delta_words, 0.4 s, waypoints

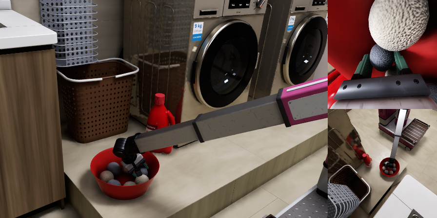R -49 919 1258, 44 85 30, -70 53 -48, 54. Camera 965, 3 42 91, 100 -7 0

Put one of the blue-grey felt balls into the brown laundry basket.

R right 0 close 14
